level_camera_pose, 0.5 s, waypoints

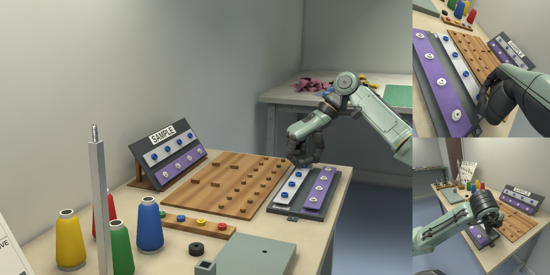R 277 443 1204, -1 100 1, -99 -1 -10, 0, tips 22 47 126, 26 61 127, 8 53 81, -14 50 72. Camera 1272, 0 28 96, 100 1 0
R569611551499600501401499490000t500500500i500500500m500500500r500500500

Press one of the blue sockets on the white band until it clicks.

R569609551499600500401499489000t501505500i500497501m500501496r500501496
